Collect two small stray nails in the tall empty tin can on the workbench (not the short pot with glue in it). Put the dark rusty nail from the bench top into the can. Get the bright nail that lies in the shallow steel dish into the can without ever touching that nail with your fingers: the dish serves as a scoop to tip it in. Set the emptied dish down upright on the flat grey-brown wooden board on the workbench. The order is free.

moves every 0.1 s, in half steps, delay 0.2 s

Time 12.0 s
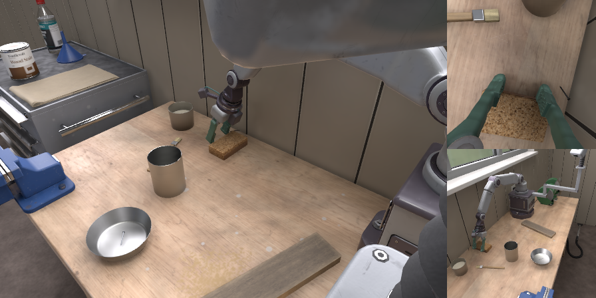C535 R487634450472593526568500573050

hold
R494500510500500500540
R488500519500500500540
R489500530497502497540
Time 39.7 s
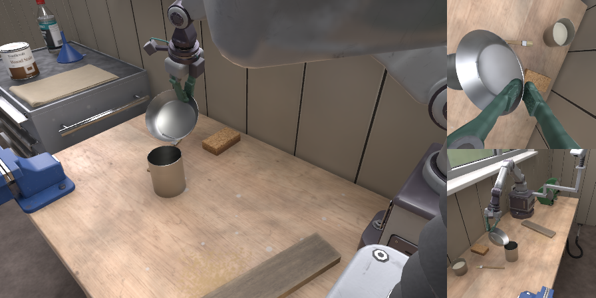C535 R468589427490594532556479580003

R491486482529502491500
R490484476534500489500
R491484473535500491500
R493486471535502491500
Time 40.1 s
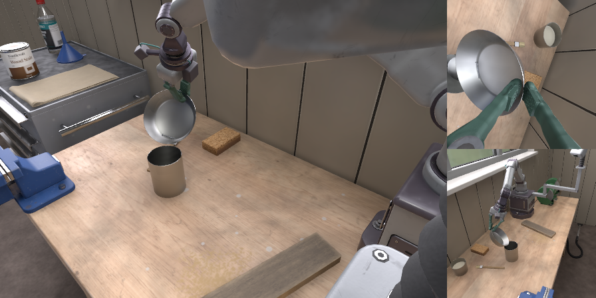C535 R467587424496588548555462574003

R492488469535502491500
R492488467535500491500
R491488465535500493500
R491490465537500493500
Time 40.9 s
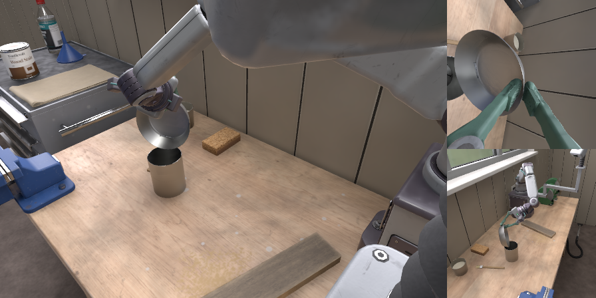C535 R463581409506546588546420539003

R493498463535500491500
R492500467533500494500
R493502471528500495500
R497504478519500495500
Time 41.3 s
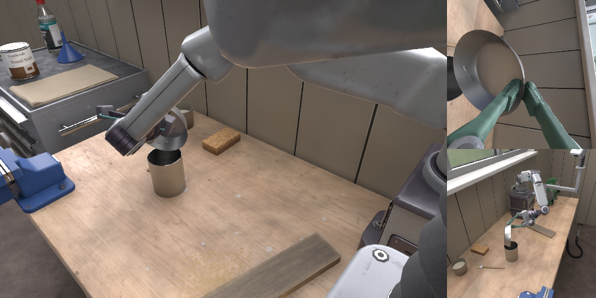C535 R461581401508521597541410516003

R497502486514500497500
R499500494
hold
hold
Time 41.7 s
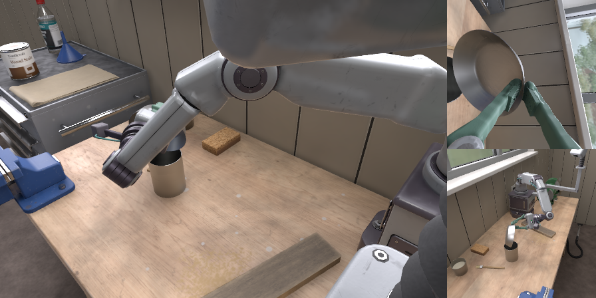C535 R460581397508510599539408506003

hold
hold
hold
hold
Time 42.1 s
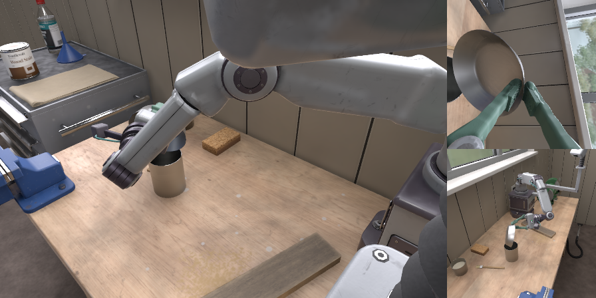C535 R460581397508510599539408506003

R503486495498500499500
R511472485493500498500
R529476458483498498500
R546488437475498498500
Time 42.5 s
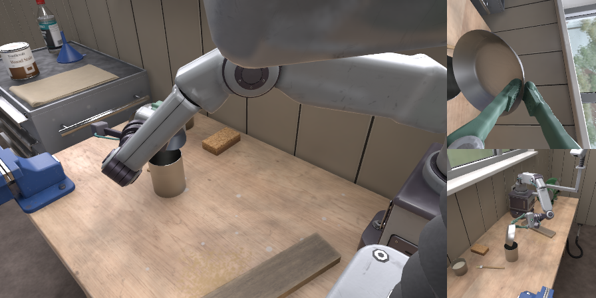C535 R461579396508512599538408508003

R549500440468498496500
R542510454464496495500
R537516466463494493500
R531516474465494492500
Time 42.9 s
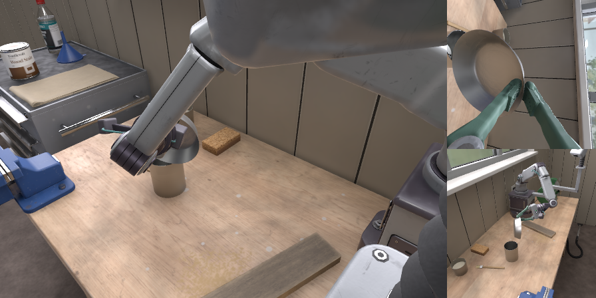C535 R470578385506531595535411527003

R526518479465494492500
R523518484463492493500
R521520486465492492500
R519520485466492494500
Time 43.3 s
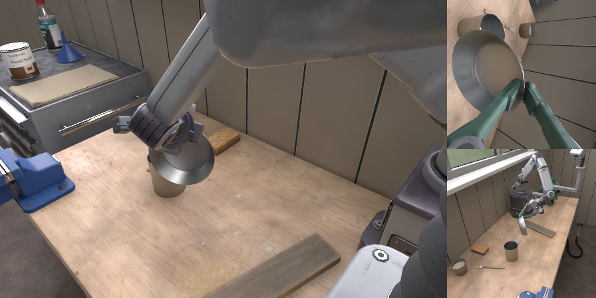C535 R477582378503559581528422556003

R517522485466490494500
R516522488467488492500
R516522488467488492500
R516522488465488492500
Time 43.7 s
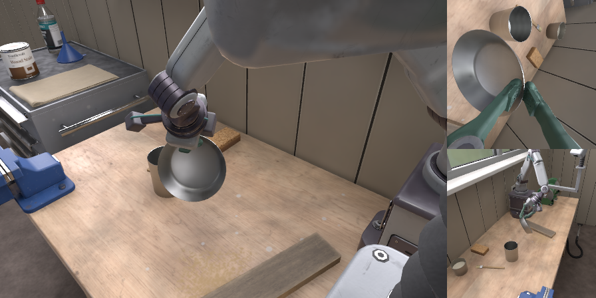C535 R480586376501575566521436574003

R515524486467486492500
R515526484467486492500
R515528484467486492500
R515528484467486492500
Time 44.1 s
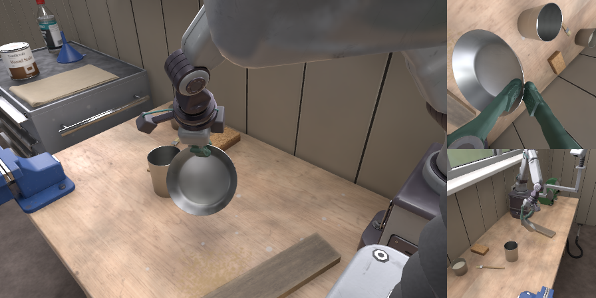C535 R484592372501591541508459591003

R514528482468484494500
R516530480468484494500
R517532477467484492500
R518534475467484492500
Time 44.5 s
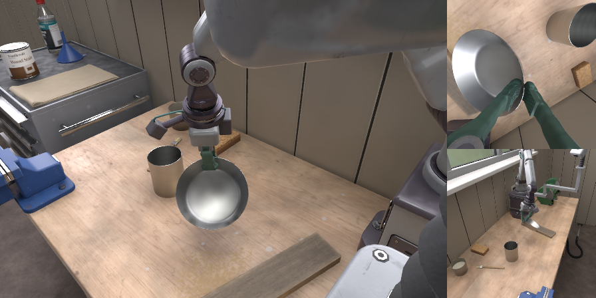C535 R487598369502598521497479598003

R519534470468482494500
R525536467468482496500
R528538462468482496500
R532544457468482494500
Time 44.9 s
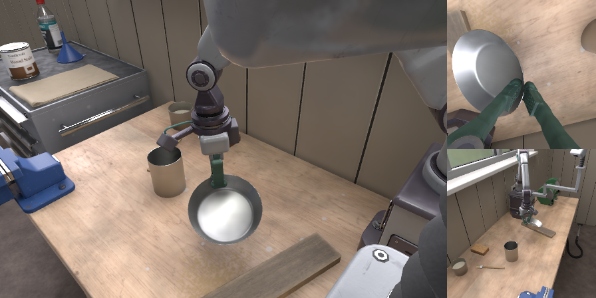C535 R491606362506600496484505599003

R541552451468482494500
R548558445470484495500
R547560447477488498500
R539556457483490498500
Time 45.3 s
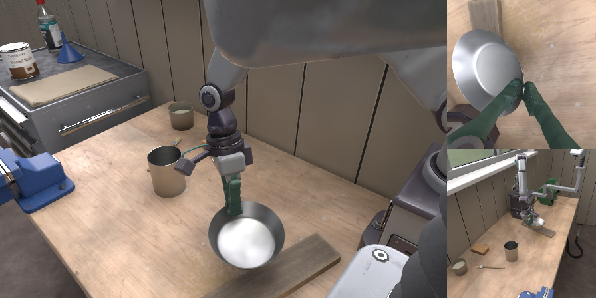C535 R500618351513595471472531591003

R525544475489494499500
R510532489
R501516498
hold
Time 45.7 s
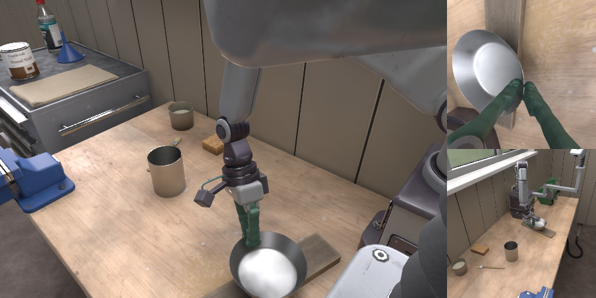C535 R506627345515592464468539586003

hold
R500500500
R502504501
R504508501
R504510499
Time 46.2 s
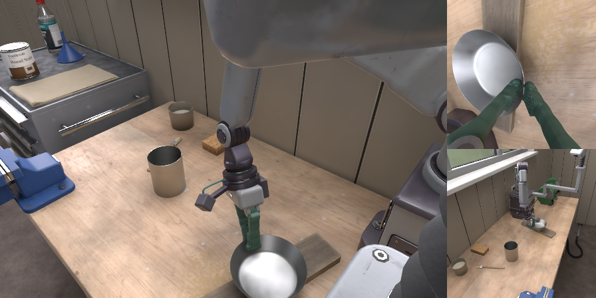C535 R506629345515592464468539586003

R502510500
R500510500
R500510500
R500498500
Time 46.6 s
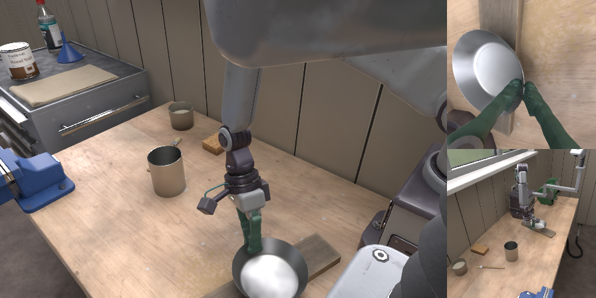C535 R507631344515592464468539586003

hold
hold
hold
hold
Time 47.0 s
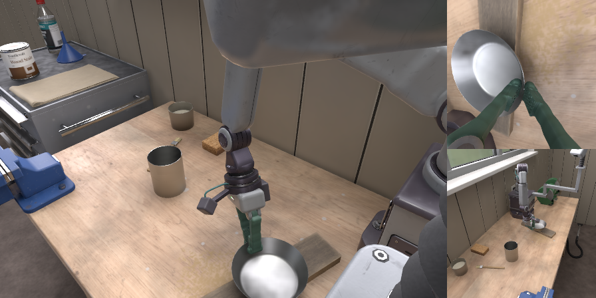C535 R507631344515592464468539586003

hold
R500500500500500500528
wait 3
R499496502
R498484507
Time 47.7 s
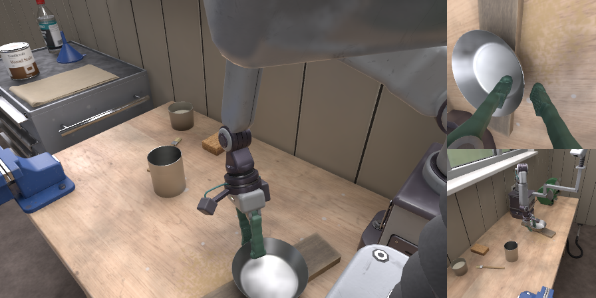C535 R507631344515592464468539586034

R493464514
R489438523
R487418532
R487416532
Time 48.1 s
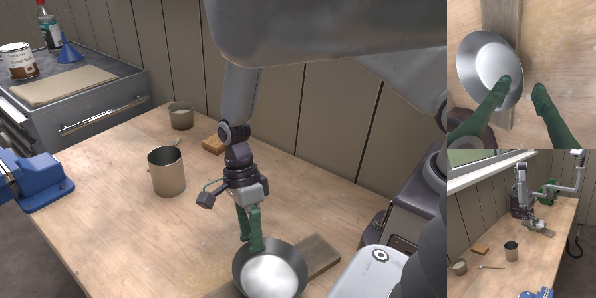C535 R506627346515592464468539586034

R488428528
R493450520
R495470514
R497486505
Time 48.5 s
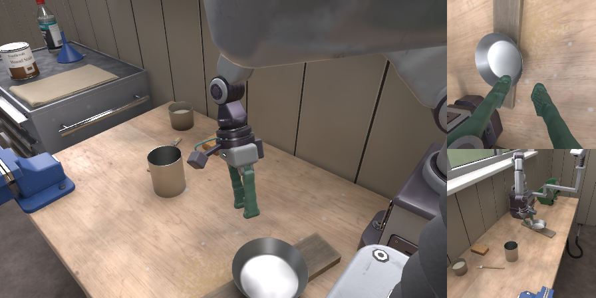C535 R503609353514592464468539586034

hold
R500500500
hold
hold
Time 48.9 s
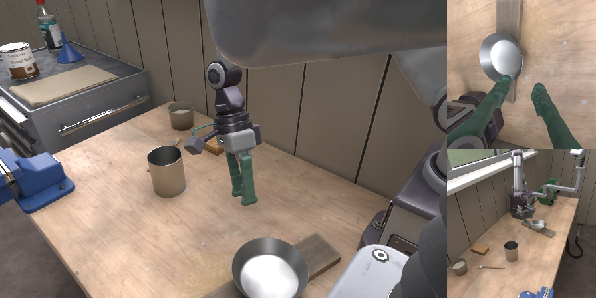C535 R503606354515592464468539586034

hold
hold
hold
hold
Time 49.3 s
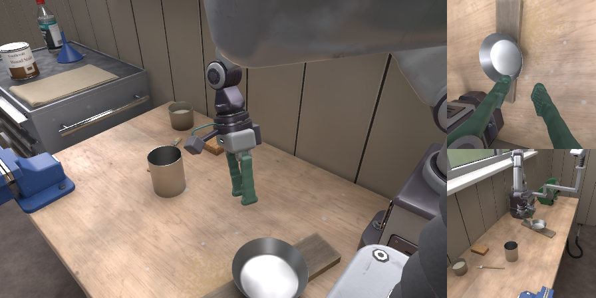C535 R503606354515592464468539586034

hold
hold
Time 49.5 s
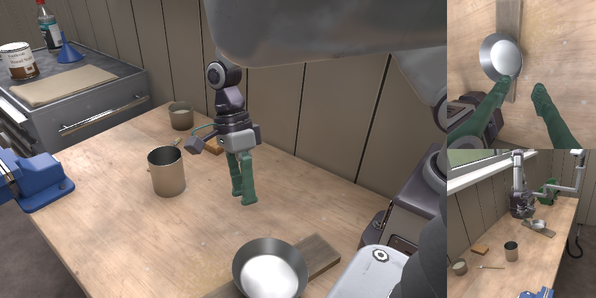C535 R503606354515592464468539586034

hold
hold
hold
hold
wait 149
done
